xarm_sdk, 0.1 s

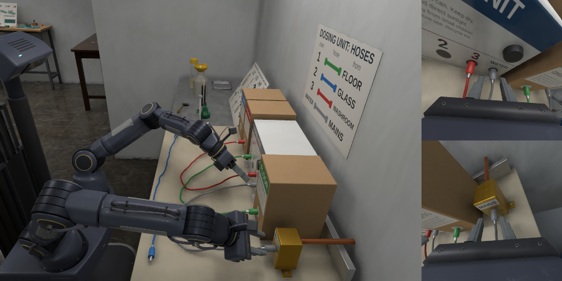R 700 -324 923, 74 28 -61, -1 -91 -42, 37. L 696 -37 924, 74 -29 -61, 1 -90 43, 37. Base. Camera 528 -839 1537, 5 86 -50, 100 -3 4
right.set_servo_cartesian([700.4, -323.9, 922.8, -145.5, -42.4, -25.2])
right.set_gripper_position(284)
left.set_servo_cartesian([696.5, -37.4, 924.1, 145.0, -41.7, 25.3])
left.set_gripper_position(287)
base.move(0.0, 0.0, 0.0)

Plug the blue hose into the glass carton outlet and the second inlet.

right.set_servo_cartesian([663.1, -319.3, 939.3, -147.4, -41.7, -27.8])
left.set_servo_cartesian([660.5, -3.5, 940.0, 146.1, -41.5, 26.3])
base.move(0.1, 0.0, 0.0)
